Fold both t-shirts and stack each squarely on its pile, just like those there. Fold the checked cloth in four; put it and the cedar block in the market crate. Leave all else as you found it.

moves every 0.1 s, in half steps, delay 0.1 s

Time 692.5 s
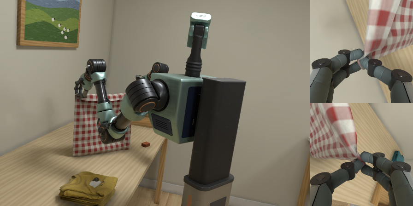C511 R478571678444571543471435570000t500494642i512506645m488506644e532598619 L409571623456570557547572448000t500506643i512494644m488493644e464598562

hold
hold
hold
hold
hold
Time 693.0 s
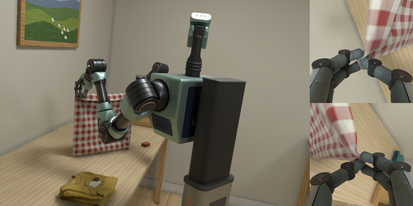C511 R478571678444571543471435570000t500494642i512506645m488506644e532598619 L409571623456570556547572448000t500506643i512494644m488493644e464598562

hold
R506496498503500500500 L507496497501502502500
R512494496504500502500 L513494497501504502500
R519492495507500505500 L520490496501506502500
R526490494509502505500 L526488497503508503500
R530492496509502505500 L530490496503510503500
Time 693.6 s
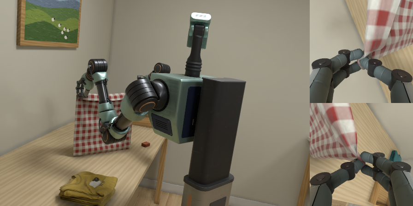C511 R481569677443568546473431567000t500494642i512506645m488506644e533600618 L412569623457568559544573448000t500506643i512494644m488493644e466599563

R530492496509502505500 L532492495503510503500
R532496498507504505500 L530494496504512502500
R530498496505506503500 L530498496504514502500
R532500498504508502500 L532500498504516502500
R530500499503510503500 L530500499504518502500
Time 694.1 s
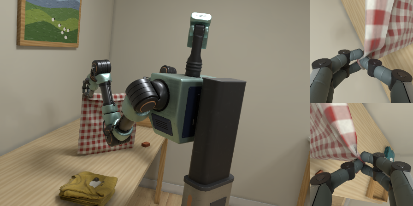C511 R489569677442563552478426564000t500494642i512506645m488506644e538604616 L420569623463565566536576445000t500506643i512495644m488493644e470601563

R530502502501512502500 L530502502504518502500
R528502503500510500500 L527502501504518502500
R521502501500508500500 L523504502504514502500
R516502500 L516504500503510500500
R504502499 L506502501
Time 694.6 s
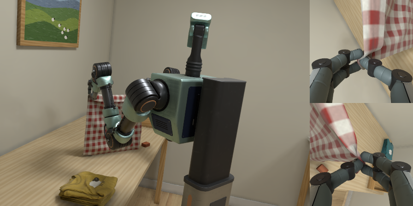C511 R495570678446562557484426565000t500494642i512506645m488506644e540606616 L426570624471563572528578444000t500506643i512495644m488493644e472604560

R499502498499500498500 L496502498499498498500
R489506496497498497500 L489504496496490498500
R483508495495494497500 L485506494496486498500
R479508496495494497500 L481508495496484498500
R479506496495494497500 L479508496493484498500
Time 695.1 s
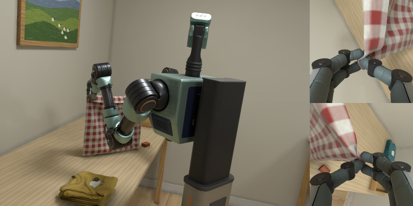C511 R492572677446565553480428567000t500494642i512506645m488506644e539605616 L423572623467565568533576444000t500506643i512495644m488493644e472603561

R476506496493492495500 L477508498492484496500
R475508497493492495500 L476508499495484497500
R474508500493494495500 L474508500495486497500
R474506500495494497500 L476506499495488497500
R476504499495494497500 L476504499496490498500
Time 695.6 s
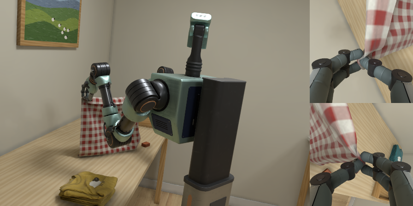C511 R485574677446570546473433569000t500494642i512506645m488506644e536603617 L416574623461570560543571444000t500506643i512495644m488493644e470601562

R476506499493494498500 L474506500496492498500
R474506500493496498500 L474506500496494498500
R476504502495496497500 L476504502497494497500
R477504500495496497500 L477502500497494497500
R480502501496496498500 L479502499497496497500
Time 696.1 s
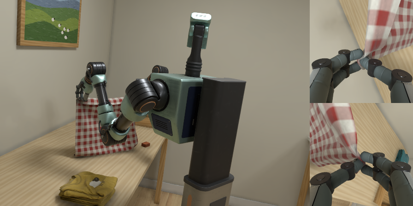C511 R478576678446574540468438572000t500494642i512506645m488506644e534600618 L409576624459573555548568445000t500506643i512495644m488493644e464600561

R484500500 L486502499497496500500
R492500499499498498500 L492500499t500481489
R496500498 L497498500500500500500
hold
hold
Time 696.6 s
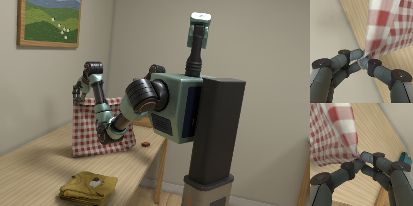C511 R476577678446575538466439572000t500494642i512506645m488506644e532598619 L407577624459574553549567445000t500506643i512494644m488493644e462599560

hold
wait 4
R501490502500500497500 L503492503
R501482507503502495500 L501484507
R497472515507504489500 L497474515500502503500
R495470519507504484500 L495470519499504506500
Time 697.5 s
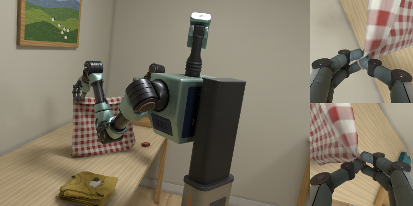C511 R476575679449576540465439571000t500494642i512506645m488506644e530595620 L406575625459574553549567445000t500506643i512494644m488493644e461597562

R490466523507506484500 L492470525501504507500
R490474526510506487500 L491476528502504506500
R487482529509506492500 L490482529501502504500
R488488530509504495500 L488486530
R487492531508504501500 L485492533
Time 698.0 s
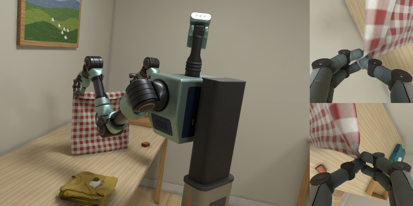C511 R473569686459578547462439569000t500494642i512506645m488506644e525588622 L404569632457572555545569444000t500506643i512494644m488493644e460592566

R484494534508504506500 L482494535
R482496535508504509500 L482496535
R482496532506502508500 L482494532
R485496525507502505500 L486496527
R491496518505502503500 L491496518
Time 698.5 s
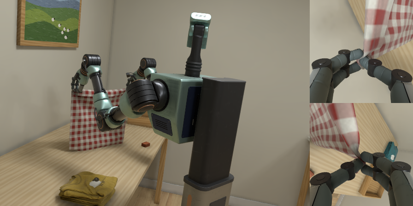C511 R468568696458573553466433566000t500494642i512506645m488506644e526586627 L399568642457572554545569443000t500506643i512494644m488493644e458585570

R498500504 L498498504500500500500
R505502493 L505500493
R510506487497500500500 L510506487499500498500
R515508483496502498500 L515510483497500497500
R518512481496502498500 L516512479496500495500
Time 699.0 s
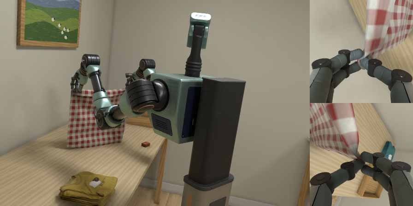C511 R468569696458573554467432566000t500494642i512506645m488506644e527587626 L399569642457573554545569443000t500506643i512494644m488493644e458585570

R518516475496502498500 L519516476495500497500
R520518474495502497500 L521518475495500497500
R520518474495500497500 L521518475495500497500
R519518476495498497500 L519518476
R518518478496496498500 L518518478497500497500
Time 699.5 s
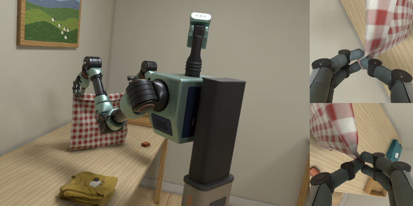C511 R473574690460576551466436569000t500494642i512506645m488506644e527592621 L403574636460576551547565440000t500506643i512494644m488493644e461591568

R519518479496494498500 L518520478496500495500
R519520479496492498500 L517518476495500497500
R519520479497488497500 L518520478496500498500
R518522478497486497500 L519520479496500498500
R518522478496486498500 L519522479
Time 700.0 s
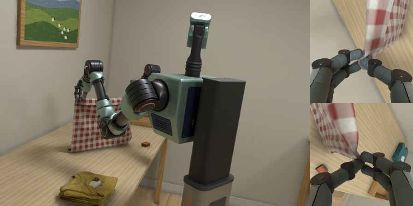C511 R477579685458578546460439568000t500494642i512506645m488506644e531597619 L408580631462579548549562438000t500506643i512494644m488493644e465596565

R518522481496486498500 L516522479497500497500
R516518482497488497500 L515520480497500497500
R513518484497490497500 L513516484497500497500
R510512487499492498500 L510512487
R508508491 L506508492497500500500
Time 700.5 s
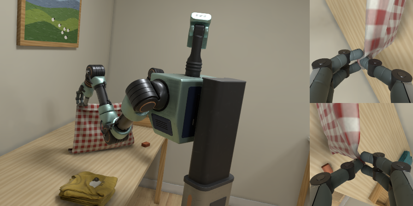C511 R480585681455580540452441565000t500494642i512506645m488506644e535601618 L411585627463580547550559437000t500506643i512494644m488493644e468599563

R505504496500498500500 L503504495
hold
R502498499
L502498499
hold
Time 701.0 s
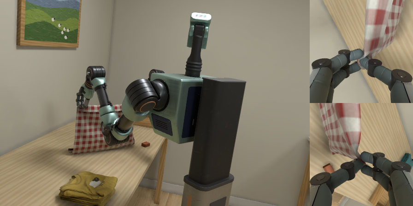C511 R481586680455580538451441564000t500494642i512506645m488506644e536602618 L412586626464581546550558436000t500506643i512494644m488493644e469600563

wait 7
R503502495500498500500 L503502495
R506506492 L506506492500502500500
R511510488500496500500 L511510488500504500500
R513514484500494500500 L513514484499504498500
R516520479500492500500 L516520479499504498500
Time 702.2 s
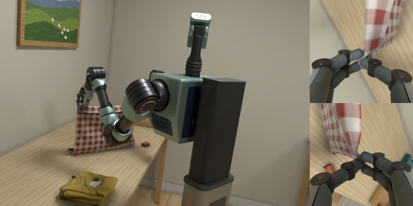C511 R482587679454580538450441563000t500494642i512506645m488506644e537603617 L413588625464581546549558435000t500506643i512494644m488493644e469601562

R519524476501490502500 L517524476499506498500
R521528475500488500500 L520528474497508497500
R523530474500488500500 L521528472497508497500
R521532472498488501500 L521530472496508498500
R521532472498488501500 L520530474496508498500
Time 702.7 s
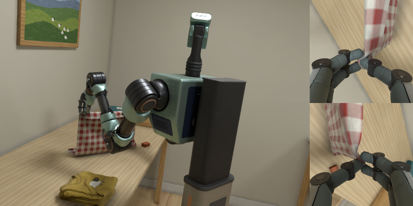C511 R486594673450580534444441558000t500494642i512507645m488506644e543610612 L417594619468583547547556432000t500506643i512495644m488493644e472607556

R521532475500488500500 L520530474497506497500
R521530475500490500500 L521530475497506497500
R521532472499490498500 L523532474496506498500
R521532472499490498500 L521532472496508498500
R521530475497492497500 L520530474496506498500
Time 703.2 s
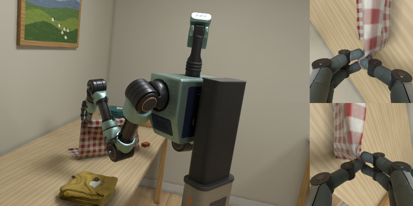C511 R491603666447580528439441553000t500494642i512507645m488506644e552616607 L422603612473585546543553427000t500506643i512495644m488493644e477613549

R521532475497494497500 L520532474496506498500
R518530475497494497500 L519532476496506498500
R520532474497494497500 L521532475495506497500
R521532475499494496500 L520532474495504497500
R521532475499494496500 L520532474495504497500
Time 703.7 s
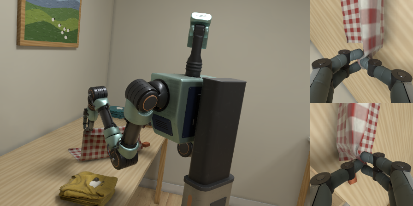C511 R496612660448582523434444550000t500494642i512507645m488506644e559620601 L427612606477587544540550423000t500506643i512495644m488493644e481617541

R519530476497494497500 L519530476496504498500
R518528478497496497500 L518528478496504498500
R516524482497496497500 L515524480497504497500
R512520483497496497500 L510518484499504498500
R508514488 L508514488499504498500
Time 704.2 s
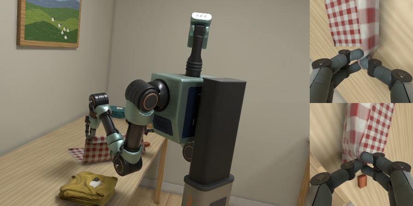C511 R501620654450584519430447548000t500494642i512507645m488506644e566623593 L432620600481589542538546420000t500506643i512495644m488493644e486621533

R508510491 L508510491
R506504495
L503500497
hold
hold
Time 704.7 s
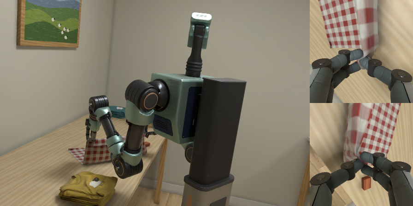C511 R502622652450585518429448548000t500494642i512507645m488506644e568623592 L433622598482589541537545419000t500506643i512495644m488493644e487621531

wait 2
R500498500499500498500 L501498502
R500498503499502498500 L500498503499498498500
R498498507499504498500 L498498507499496498500
R496498508497506497500 L496498508500496497500
R496498511497508497500 L496498511499496496500
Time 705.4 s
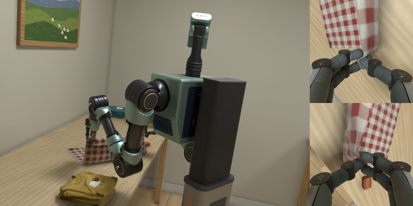C511 R502622654451585518430449550000t500494642i512507645m488506644e567623593 L433622599482590540539544419000t500506643i512495644m488493644e486621533

R494498512495510497500 L496498511499494496500
R494498515495512497500 L494498515501492494500
R492498519493514495500 L494498518501492492500
R491498520493516495500 L492498522501492492500
R489498522493516495500 L490500523499490493500
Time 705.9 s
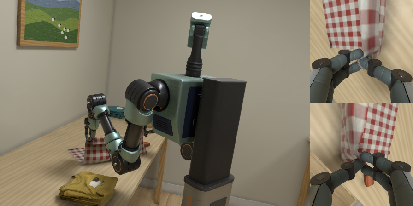C511 R500622658457588519434455559000t500494642i512507645m488506644e563621596 L431622604485591539546541422000t500506643i512495644m488493644e484620536

R489498522493514495500 L489498524499490493500
R489500524492514494500 L489498524499492493500
R487500526494514492500 L488498523498492494500
R487498526494514492500 L489500524495492494500
R486498524495512491500 L487500526493492495500
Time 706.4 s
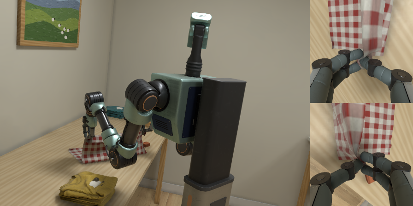C511 R497623665465592518440463571000t500494642i512506645m488506644e555618605 L428623611488593536556536425000t500506643i512495644m488493644e479616544

R487500526497510490500 L487502526495494497500
R485504525498508488500 L487504529492496499500
R484506528498506488500 L486506530489496499500
R483510529499504486500 L484510531487496500500
R482514532499502486500 L482514532487498500500
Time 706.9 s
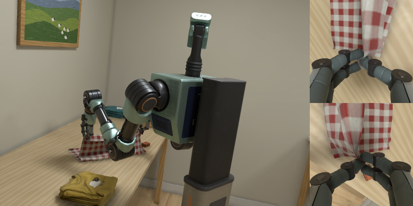C511 R493624672475595518442471576000t500494642i512506645m488506644e550614610 L424624618489595528560529425000t500506643i512495644m488493644e476612550

R481518531497500484500 L482518532486498501500
R481520528497500487500 L483518529484498500500
R483520527497500487500 L483520527486500499500
R483520524496500488500 L483520524487500497500
R485522523493500488500 L484522521489500496500
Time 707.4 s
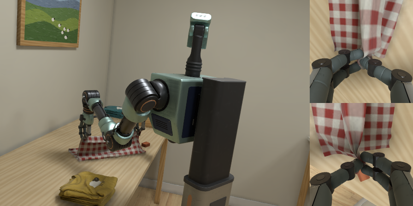C511 R488630680489598514439482577000t500494642i512506645m488506644e543607618 L419631626490599514561517422000t500506643i512495644m488493644e470603560

R485524520492500491500 L485524520488500494500
R485526520491500492500 L487528519489500493500
R485528517491500495500 L487528519492500494500
R486530514491500495500 L486530514494500492500
R486532511493500495500 L486530511494500492500
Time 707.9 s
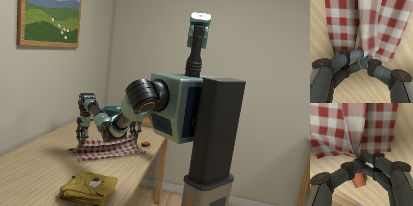C511 R484638685497600505438494578000t500494642i512506645m488506644e539600626 L415638632496600504561506421000t500506643i512495644m488493644e463595565

R486530509495500497500 L487530506495500494500
R487526503495500497500 L487526503497500497500
R490522500 L488524502499500498500
R492520499499500498500 L490520500499500498500
R492518499 L493516498
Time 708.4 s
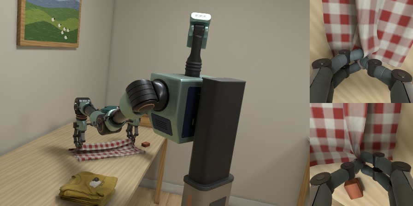C511 R481646687500600501438499578000t500494642i512506645m488506644e537595629 L411646633499600501561501421000t500506643i512495644m488493644e458589567

R493514501 L493512498499500498500
R496510498497500500500 L496510498
R499506498 L499506498
L499502498
hold
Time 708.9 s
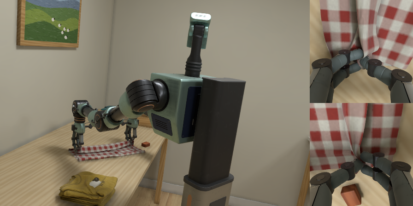C511 R479649687500600500438500578000t500494642i512506645m488506644e536593631 L410649633500600500562500421000t500506643i512495644m488493644e456587568

L502498496
hold
hold
hold
R502494496 L505494496
R505490493503500500500 L506490492501500502500
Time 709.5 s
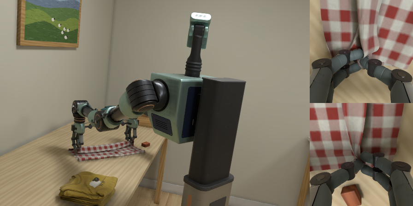C511 R479648687500600500438500578000t500494642i512506645m488506644e536593630 L410649633500600500562500421000t500506643i512495644m488493644e456587568

R508486488504500502500 L510484490
R511482486 L511480486503498503500
R513478484504502502500 L515476483504498505500
R515474483505502503500 L518474481505498503500
R518470478507502505500 L518470478505498503500
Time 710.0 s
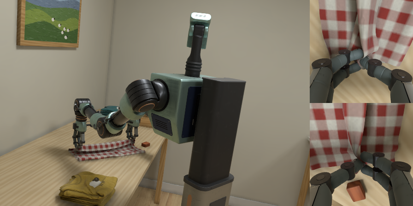C511 R482644684498600504439496579000t500494642i512506645m488506644e538599626 L413644630497600503562504422000t500506643i512495644m488493644e461595564

R519468476507500505500 L518470475505498506500
R520468474507500505500 L520468474505500506500
R518470475507500505500 L521468475507500505500
R519470476508500506500 L519470476507502505500
R519472476506498508500 L518474475508506506500
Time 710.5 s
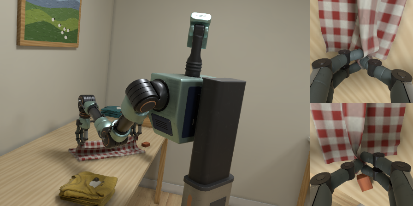C511 R486637679494599509439489579000t500494642i512506645m488506644e541605619 L417637624493599508563511423000t500506643i512495644m488493644e467602560

R518472475506494511500 L518472475509510505500
R517472476506492511500 L518472475511512507500
R517472476506492511500 L517472476511514507500
R518472478506490513500 L517472476511516507500
R518472478506488513500 L515472477511518507500
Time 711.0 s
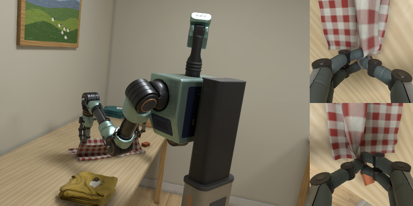C511 R490629672482597515436477573000t500494642i512506645m488506644e546612611 L421629618488597520552523418000t500506643i512495644m488493644e474609553

R519474479506488513500 L517474476511520507500
R518476478506488513500 L517476476512520506500
R518478478506486513500 L517478476512518506500
R518482475506486513500 L518482475511516507500
R520486474504488512500 L518486475509514505500
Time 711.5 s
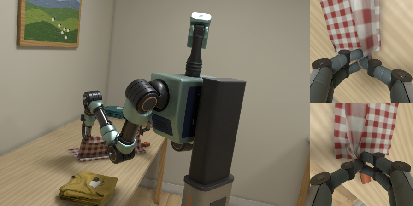C511 R494624667468593517432465564000t500494642i512506645m488506644e552616606 L425624613487594532537534414000t500506643i512495644m488493644e478614546

R521490472504490512500 L519488472509512505500
R521492472503490510500 L520492471508508504500
R522494470505490509500 L523494468507504502500m500515493
R523494468505492506500 L525496467507500502500
R525496467505494506500 L523496468507498502500
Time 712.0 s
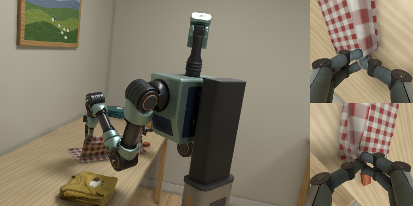C511 R499622660459589518430456556000t500494642i512506645m488506644e560620600 L430622605486591539530542414000t500506643i512495644m488493644e482619538

R523496471502494506500 L523496471
R520498474501496504500 L518496475503498500500
R516498479503496503500 L516498479503498500500
R513498484 L513500484
R508498488501498502500 L510500487
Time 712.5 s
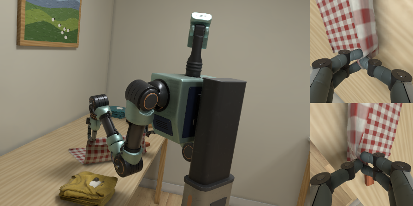C511 R504622654455587519429452553000t500494642i512506645m488506644e565622594 L435622599484589542531545416000t500506643i512495644m488493644e487621533

L505498493
R502500499497502500500 L500498500502498499500
R498500504497504500500 L498498504500496497500
R497500505496506498500 L497500505499494496500
R497500505496508498500 L497500505499492496500
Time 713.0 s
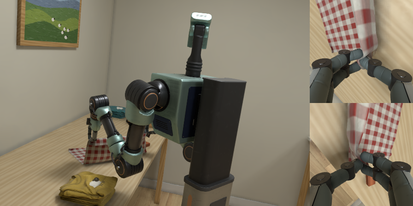C511 R504622654456588518431454555000t500494642i512506645m488506644e565622594 L435622600485590542534544417000t500506643i512495644m488493644e487621533

R495498507494510499500 L495500507501490494500
R495500509494510499500 L495500509501488492500
R494502512494510499500 L493502511500488490500
R491504515492512499500 L491504515500486490500
R490504516492514499500 L491504515500486490500
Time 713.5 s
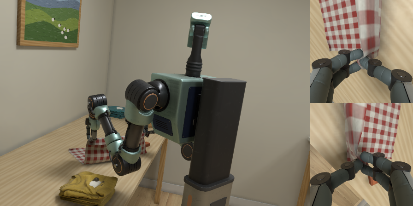C511 R502623657458589517436458564000t500494642i512506645m488506644e563621598 L433623602487591540546541421000t500506643i512495644m488493644e484620535

R491506515492514496500 L490506516498486491500
R491506515492512496500 L489506514497486493500
R489508514493512495500 L490506516497488493500
R488508517494512492500 L490508516494490492500
R487510516494508489500 L490510516491492495500
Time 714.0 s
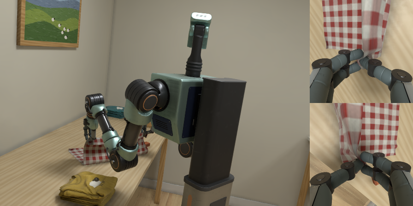C511 R499625661463592515442464573000t500494642i512506645m488506644e560620602 L430625607490593536557535426000t500506643i512495644m488493644e481618539

R487512519494506487500 L490512519489492496500
R488516517496506485500 L489516522487494497500
R488518517497504484500 L488518520485498497500
R487520519496502483500 L488522520485498497500
R485522520496502483500 L488522520483498498500
